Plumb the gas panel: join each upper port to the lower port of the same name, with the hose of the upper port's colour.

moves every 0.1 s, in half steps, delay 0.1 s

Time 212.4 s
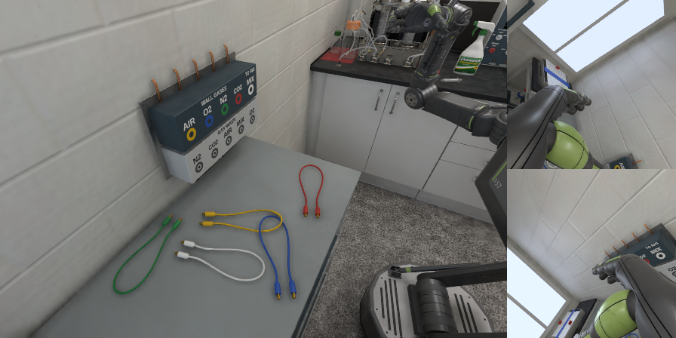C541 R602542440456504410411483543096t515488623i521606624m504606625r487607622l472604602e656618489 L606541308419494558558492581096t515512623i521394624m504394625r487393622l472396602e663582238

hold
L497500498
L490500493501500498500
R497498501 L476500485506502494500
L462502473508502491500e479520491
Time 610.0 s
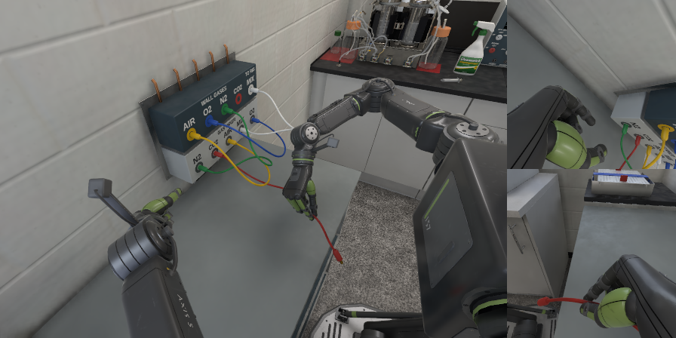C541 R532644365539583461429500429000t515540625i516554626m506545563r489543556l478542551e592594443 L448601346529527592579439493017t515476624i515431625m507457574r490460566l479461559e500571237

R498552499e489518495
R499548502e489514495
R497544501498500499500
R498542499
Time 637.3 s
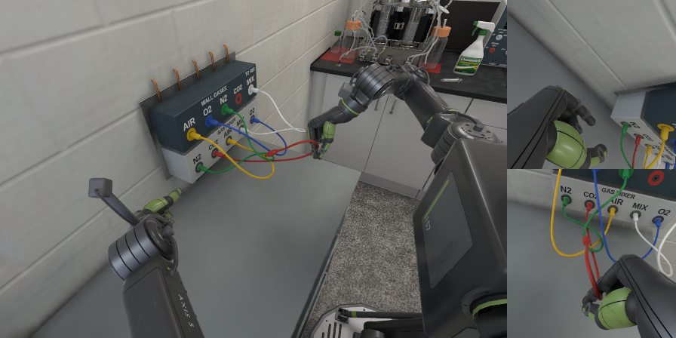C541 R537612390490590458422519560000t513542624i517550625m506545563r489543556l478542551e615586445 L449601346529527592579439493017t515476624i515431625m507457574r490460566l479461559e500571237

R494532477500464512500
R487540475497464512500
R482546476494466513500
R481544478493468515500
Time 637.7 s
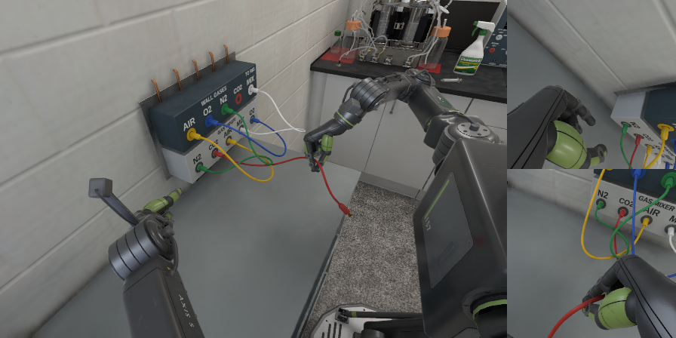C541 R534620385494589454408512536000t513542624i517550625m507545562r489543556l478542551e619590445 L449601346529527592579439493017t515476624i515431625m507457574r490460566l479461559e500572237

R484540480494472513500
R489532484496478509500
R493520488496484507500
R497510493
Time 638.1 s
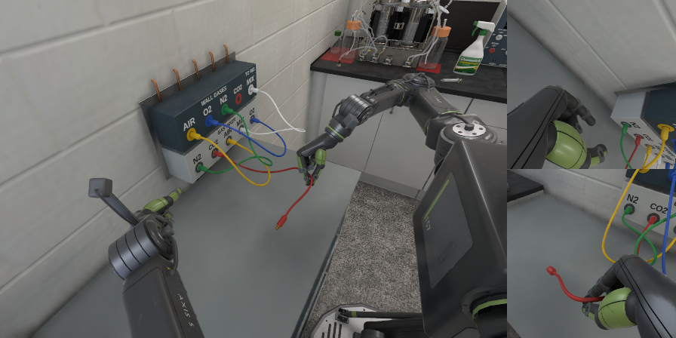C541 R531627382495587450402506520000t513542624i517550625m507545562r490543556l478542551e620592445 L449601346529527592579439493017t515476624i515431625m507457574r490460566l479461559e500572237

R500502496499498502500
hold
R501498498
hold
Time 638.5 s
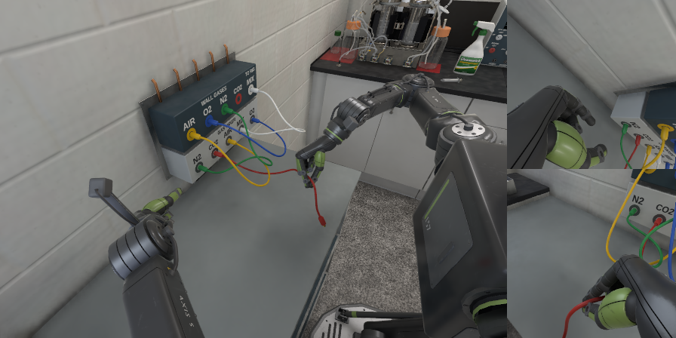C541 R531628381495586449402505518000t513542624i517550625m507545562r490543556l478542551e620592445 L449601346529527592579439493017t515476624i515431625m507457574r490460566l479461559e500572237

hold
hold
hold
hold
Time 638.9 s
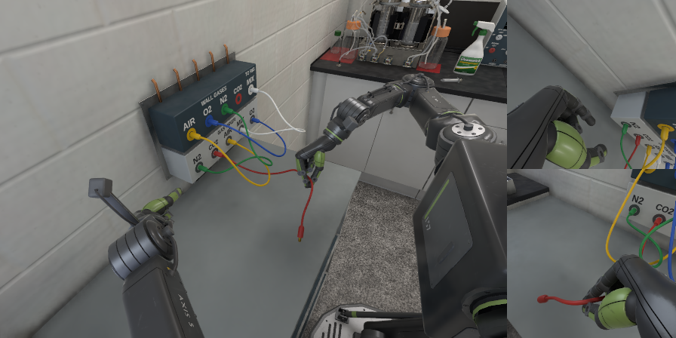C541 R531628381495586449402505518000t513542624i517550625m507545562r490543556l478542551e620592445 L449601346529527592579439493017t515476624i515431625m507457574r490460566l479461559e500572237

hold
hold
hold
hold
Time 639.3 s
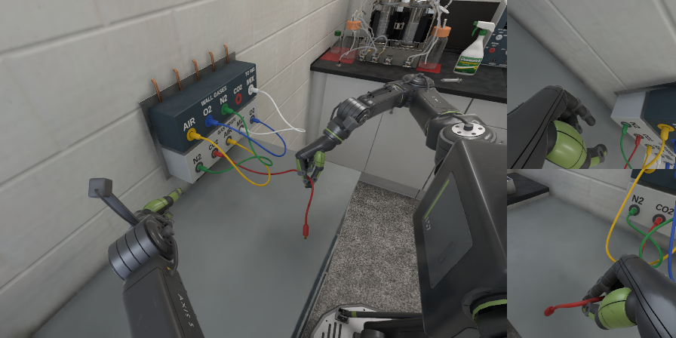C541 R531628381495586449402505518000t513542624i517550625m507545562r490543556l478542551e620592445 L449601346529527592579439493017t515476624i515431625m507457574r490460566l479461559e500572237

hold
hold
hold
hold
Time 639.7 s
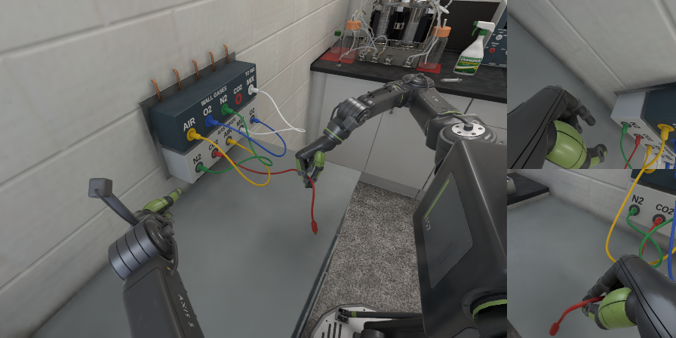C541 R531628381495586449402505518000t513542624i517550625m507545562r490543556l478542551e620592445 L449601346529527592579439493017t515476624i515431625m507457574r490460566l479461559e500572237

hold
hold
hold
hold
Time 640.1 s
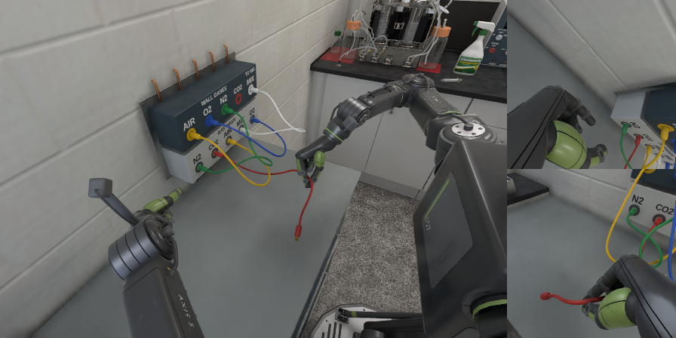C541 R531628381495586449402505518000t513542624i517550625m507545562r490543556l478542551e620592445 L449601346529527592579439493017t515476624i515431625m507457574r490460566l479461559e500572237

hold
hold
hold
hold
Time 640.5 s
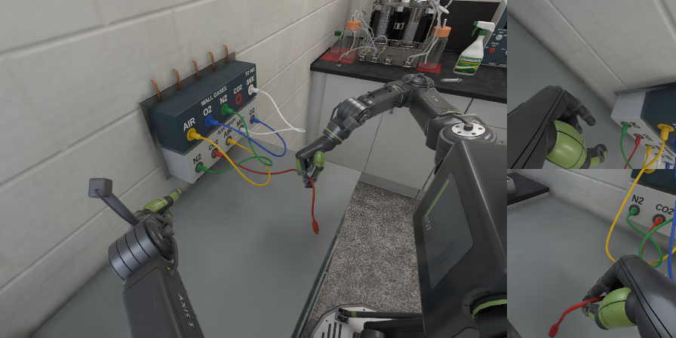C541 R531628381495586449402505518000t513542624i517550625m507545562r490543556l478542551e620592445 L449601346529527592579439493017t515476624i515431625m507457574r490460566l479461559e500572237

hold
hold
hold
hold
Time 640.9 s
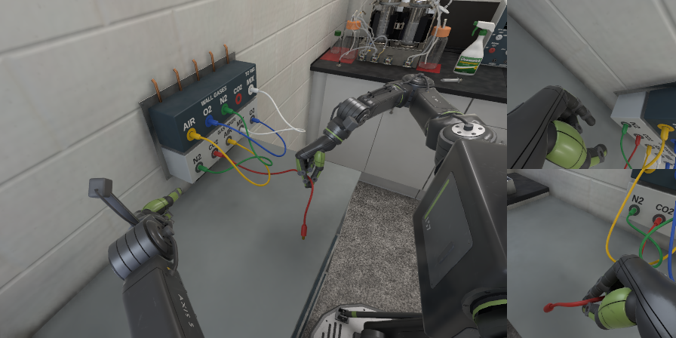C541 R531628381495586449402505518000t513542624i517550625m507545562r490543556l478542551e620592445 L449601346529527592579439493017t515476624i515431625m507457574r490460566l479461559e500572237

hold
hold
hold
hold
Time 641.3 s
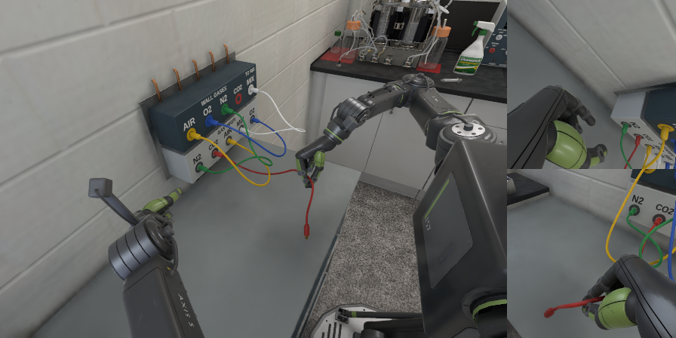C541 R531628381495586449402505518000t513542624i517550625m507545562r490543556l478542551e620592445 L449601346529527592579439493017t515476624i515431625m507457574r490460566l479461559e500572237

hold
hold
hold
hold
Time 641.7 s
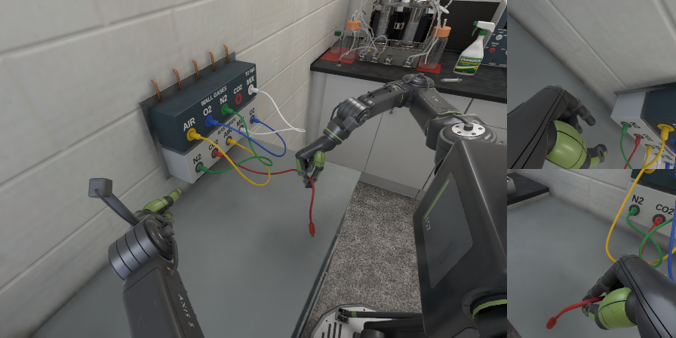C541 R531628381495586449402505518000t513542624i517550625m507545562r490543556l478542551e620592445 L449601346529527592579439493017t515476624i515431625m507457574r490460566l479461559e500572237

hold
hold
hold
hold
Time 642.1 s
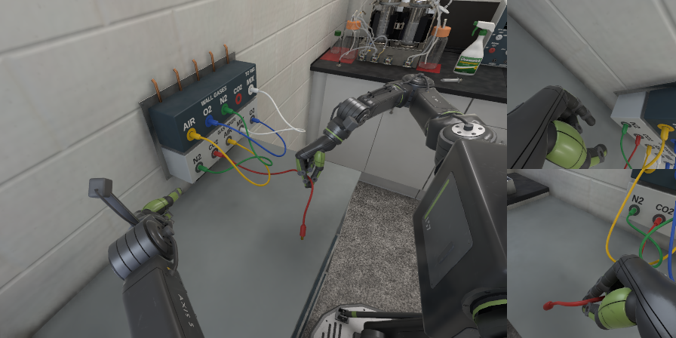C541 R531628381495586449402505518000t513542624i517550625m507545562r490543556l478542551e620592445 L449601346529527592579439493017t515476624i515431625m507457574r490460566l479461559e500572237

hold
hold
hold
hold
